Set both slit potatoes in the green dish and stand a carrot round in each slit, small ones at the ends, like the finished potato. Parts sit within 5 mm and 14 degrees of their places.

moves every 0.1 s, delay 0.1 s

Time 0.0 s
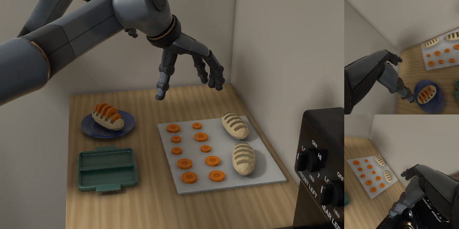C531 R508610463500600501583499556096t517487622i529606624m506607625r482607621e433572377 L461616552500600500417500444096t517513622i529394623m506393625r482393621e384637541

hold
Re501506500
Re502516499
Re504524501 Le500499500
Re505527503
Re505528504
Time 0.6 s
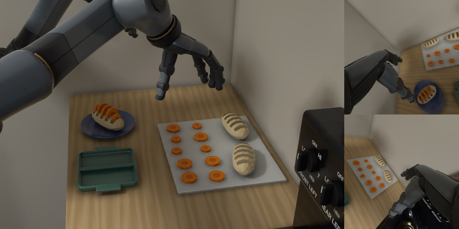C531 R508610463500600501583499556096t517487622i529606624m506607625r482607621e434578377 L461616552501600500417500444096t517513622i529394623m506393625r482393621e384636541

R500499500e505531506
Re506533509
Re506531510
hold
Re501506502
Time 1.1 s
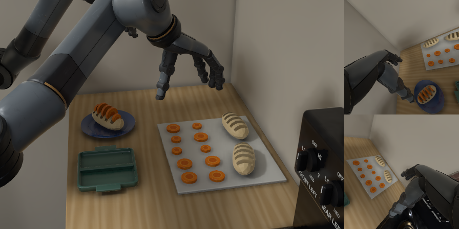C531 R508610463500600501583499556096t517487622i529606623m506607625r482607621e437594381 L461616552500600500417500444096t517513622i529394623m506393625r482393621e384637541

hold
hold
R504500508500501500500t500502501i500498501m500497500r500497500
R509501518500502500500t500508502i499492501m500492500r501492500
R515502531500503500500t500511501i499489501m500488500r501488500
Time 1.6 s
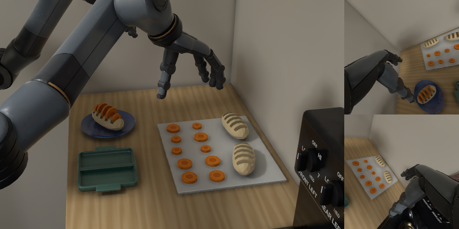C531 R509610465500600501584500555096t517489622i529604624m506605625r482605621e438595382 L461616552501600500417501444096t517513622i529394623m506393625r482393621e384637541

R520503541500504500500t500508501i499494500m500490500r501490500
R522504544500504500500t500505500i500496500m500495500r500495500e537472525
R523505542501505499500t500504500i500497500m500499500e536501532
R523505544501505499500t500501500i500499500m500499500e536523540
R522507547501505500500t500506501i500497501m500497500
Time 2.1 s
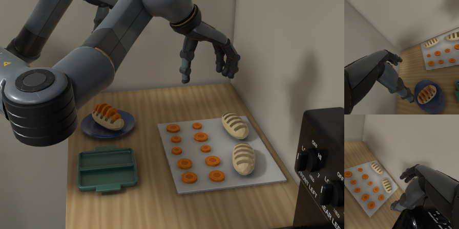C531 R519612484500600500587500549078t517500624i528594625m506594625r483594621e456584393 L461616552501600500417501444096t517513622i529394623m506393625r482393621e384636541

R523508549500505499500t499500500i500499500m500499500
R523510549500505499500t500499500
R522513549501505499500
R521519546501504499500i500501500
R519526542500504499500
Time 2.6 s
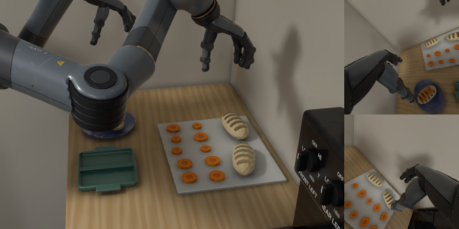C531 R533618512500600500592500539075t517501624i528592625m506593625r483594621e471595420 L461616552501600500417500444096t517513622i529394623m506393625r482393621e384637541

R518532539500504499500
R516537535501503500500
R515542532501503500500
R513545528500503499500
R510547524500502499500
